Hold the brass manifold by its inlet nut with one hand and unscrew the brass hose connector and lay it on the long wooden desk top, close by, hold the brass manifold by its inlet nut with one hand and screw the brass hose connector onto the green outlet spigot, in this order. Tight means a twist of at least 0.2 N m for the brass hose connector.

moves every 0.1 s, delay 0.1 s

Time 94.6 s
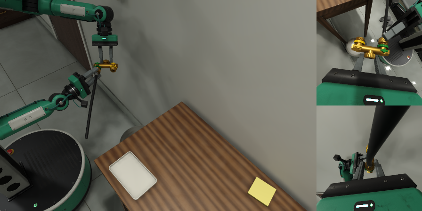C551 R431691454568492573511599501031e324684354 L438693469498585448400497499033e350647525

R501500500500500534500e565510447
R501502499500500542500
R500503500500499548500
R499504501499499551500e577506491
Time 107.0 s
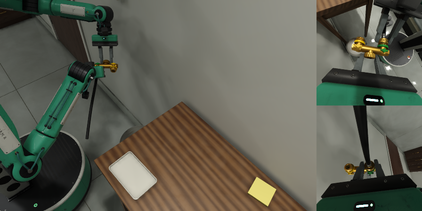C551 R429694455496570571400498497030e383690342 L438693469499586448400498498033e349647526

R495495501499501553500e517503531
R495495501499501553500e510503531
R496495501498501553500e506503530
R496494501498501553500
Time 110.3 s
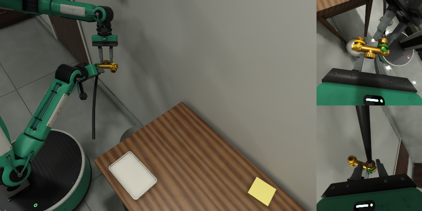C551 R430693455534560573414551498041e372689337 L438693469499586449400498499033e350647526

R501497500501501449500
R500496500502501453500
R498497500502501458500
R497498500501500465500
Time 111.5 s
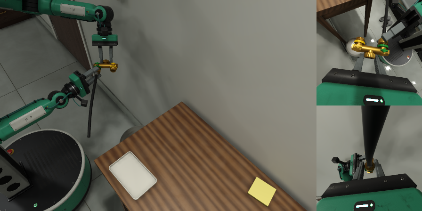C551 R431691455569500573499600501031e330685348 L438693469498585448400497499033e350647525

R500502499499499541500
R498502501500499540500
R497501501500500538500
R497500501500500530500
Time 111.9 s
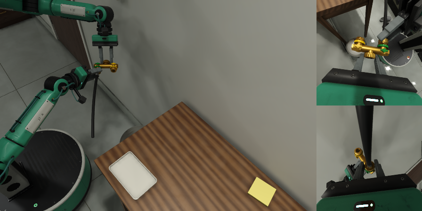C551 R431692455555541573441581499031e360688334 L438693469499585448400497498033e350647526

R497499501500500523500
R498499500500500522500
R498498500500500522500
R498498500500500522500e519502512
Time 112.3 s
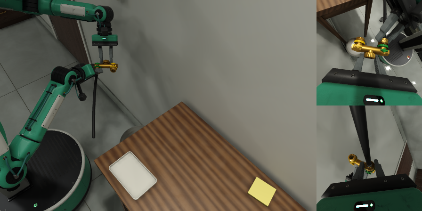C551 R430693455534560572414551498031e373689336 L438693469498585448400497499033e350647526

R498498501500500523500
R498498501500501523500
R498498500500501521500
R498498500501501516500
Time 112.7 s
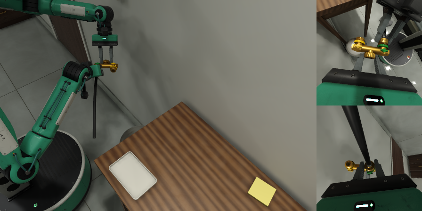C551 R429693455513569572403522497031e382690341 L438693469498585448400497499033e350647526

R498498500501501511500
hold
R499498500500501501500
hold
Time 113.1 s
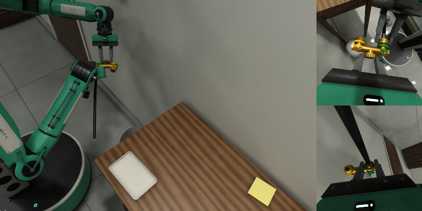C551 R429693455498570572400500497030e385690343 L438693469498585448400497499033e350647526

hold
R499498500500500507500
R499498500500500513500
R499498500500501515500
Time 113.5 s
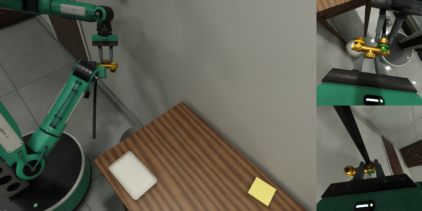C551 R428693455493570571400493496030e386690343 L438693469498585448400497499033e350647526

R498498500500501514500e503502511
R498497500500501508500
hold
hold
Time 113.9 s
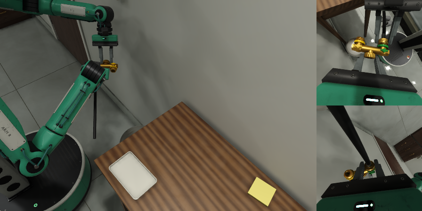C551 R428693455482568571403477497030e388690347 L438693469498585448400497499033e350647526

hold
R499498500500501507500
R498498500500501514500
R498498500500501516500
R498498500500501514500
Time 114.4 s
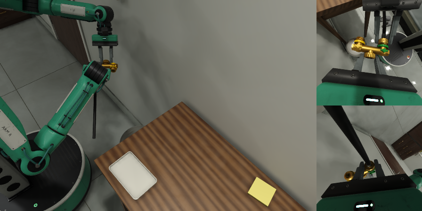C551 R428693455477567571405470497030e389690348 L438693469498585448400497499033e350647526

R499497500500501508500
R499498500500501503500
hold
hold
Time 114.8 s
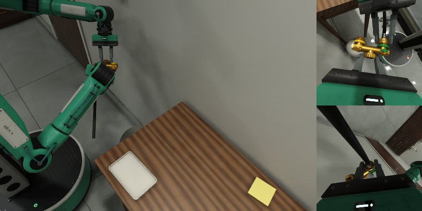C551 R428693455466562571411455497030e390691350 L438693469498585448400497499033e350647526

R499498499500501506500
R498498499499501513500
R498498500499500515500
R499498500500500514500
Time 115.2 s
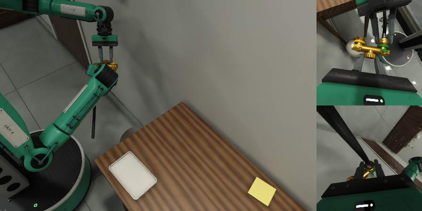C551 R427693455458558570417444497030e390691351 L438693469498585448400497499033e350647525

R499498500500501509500
hold
hold
hold
R499498500499501506500
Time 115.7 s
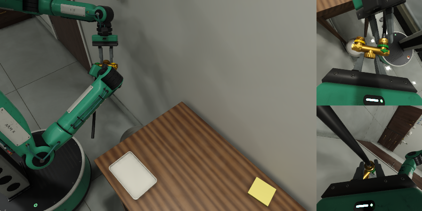C551 R427692455452553570424435497030e391691353 L438693469498585448400497499033e350647526

R498498500499501512500
R498498500499501514500e500501511
R498498500499500514500
R498497500499500514500
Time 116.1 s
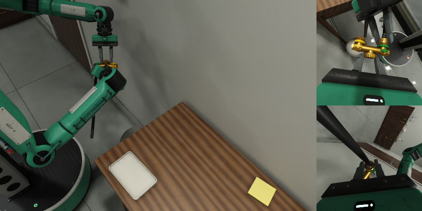C551 R427692455445545570434425497030e391691356 L438693469498585448400497499033e350647526

R498498500499501513500
R499498500500501507500
hold
hold
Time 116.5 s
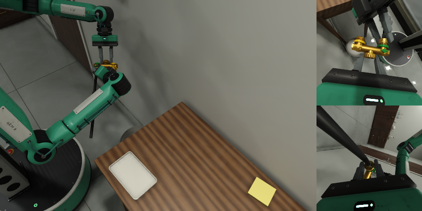C551 R427692455438536570448415497030e391691358 L438693469498585448400497499033e350647526

R499498500500500506500
R498498500499500511500
R498498500499500512500
R498498500499500512500
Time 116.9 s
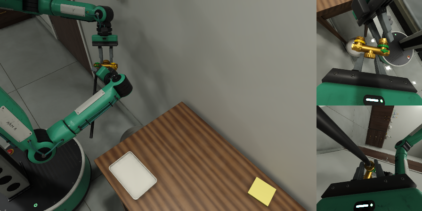C551 R427692455436532570454411497030e391691360 L438693469499585448400498499033e350647526

R499498500500501512500
R499498500500501512500
R498498500499500507500
R499498500499500502500
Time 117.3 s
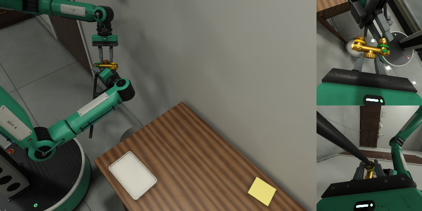C551 R427691455430518570473404498030e391692362 L438693469498586448400498499033e350647526

hold
hold
R498499500500500505500e504499498
R498498500500500511500e507498495
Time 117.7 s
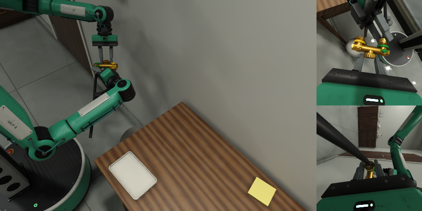C551 R426691455430516569476403498030e391692362 L438693469498585448400497499033e350647526

R499498499499500513500
R499497499499500513500
R499498500499500514500
R498498500500500512500
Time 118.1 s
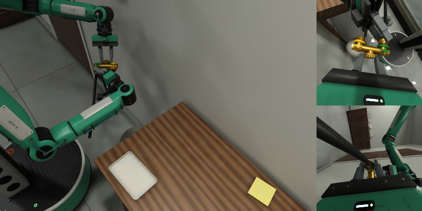C551 R426691455428503569495400499030e392692361 L438693469498585448400497499033e350647526

R499498500500500507500
hold
hold
hold
R498499500500501500511
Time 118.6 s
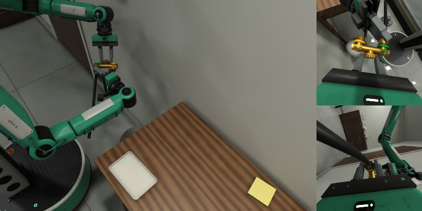C551 R427690455427496569505400499030e391692363 L438693469499585448400497499033e350647526

hold
hold
hold
R499499500
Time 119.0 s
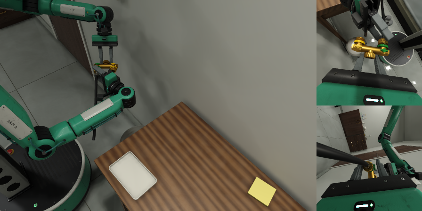C551 R426690455428496569505400499041e390692363 L438693469499586449400498499033e350647526

Re495502512
Re490503520
R498499500500500495500
R498501500500500476500
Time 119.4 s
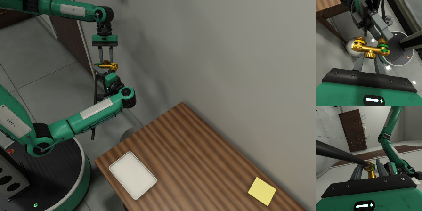C551 R426690455428496569504400499041e388693367 L438693469499586449400498499033e350647526

R499503500500500458500
R500503499501500451500
R501503499502500448500
R502502500501501448500e497498476
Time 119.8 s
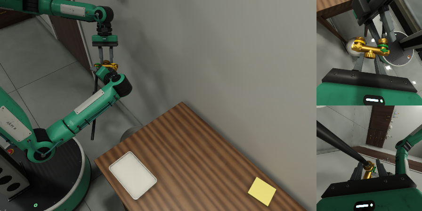C551 R427692455440538570444417498041e390692360 L438693469499586449400498499033e350647526

R502502500501501450500
R503501500501501450500
R503500500501501449500e482498474
R503500499501501449500
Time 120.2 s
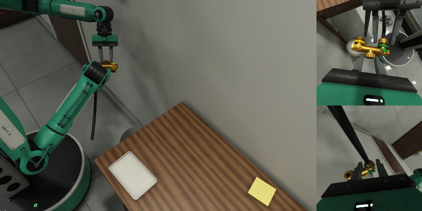C551 R428693455484568571402480498041e387691348 L438693469499586449400498499033e350647526

R503499499501501449500e468498477
R503498500501501449500
R503498500502501449500e452497484
R503498500502501449500
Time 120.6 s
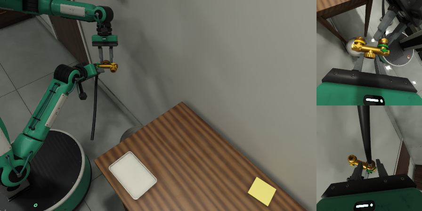C551 R430692455537558573416555498041e374690337 L438693469499586449400498499033e350647526

R501497500501501450500
R500497500501501453500
R500497500502501456500
R498498500501500462500
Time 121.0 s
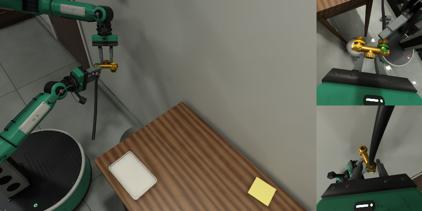C551 R432691455565522573467594500042e348688336 L438693469499586449400498499033e350647526

R496499500500500470475
R497499500501500482500e469494535
R498498500501500493500
hold
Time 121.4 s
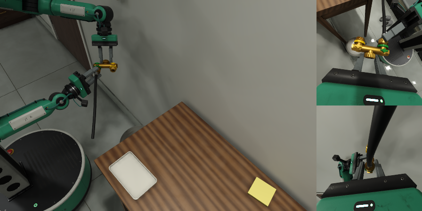C551 R431691455568491573512599501031e325684354 L438693469498585448400498499033e350647526

hold
R499499500501500506500
R499499500500500515500
R500500500500500521500
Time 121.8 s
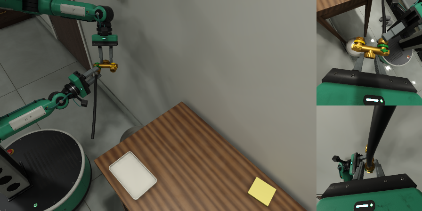C551 R431691455569495573506600501031e325684353 L438693469498585448400497499033e350647525

R500501499500500522500
R499501499500499518500e537505476
R498500500500499513500
R498499501500500508500
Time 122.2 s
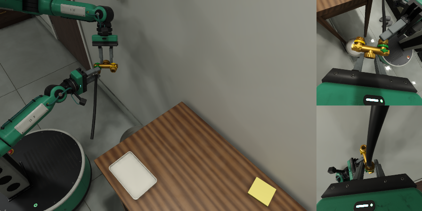C551 R431692455566516573476597500031e341687339 L438693469498585448400497499033e350647525

hold
hold
hold
R499499500500500505500
R499499500500500511500
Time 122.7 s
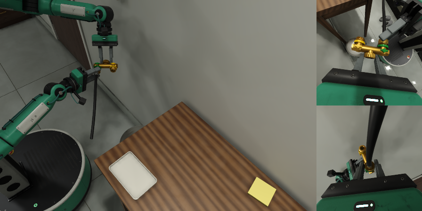C551 R431692455566519573471596501031e344687338 L438693469498585448400497499033e350647526

R499499500499499514500
R499500500500499514500
R499500500500500513500
R498499500500500512500
